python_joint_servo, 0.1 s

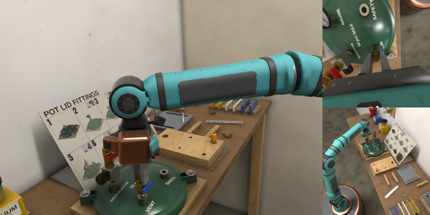R joints -61 9 84 0 87 -52, 392 601 1016, 0 0 -100, -92 -39 0, 21. Camera -114 829 1429, 79 -48 -37, -55 -83 -8
arm.servo_j([-1.068, 0.149, 1.466, -0.002, 1.525, -0.908])
arm.gripper.move(0.021)

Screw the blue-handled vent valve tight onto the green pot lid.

arm.servo_j([-1.068, 0.150, 1.475, -0.002, 1.515, -0.908])
arm.gripper.move(0.000)
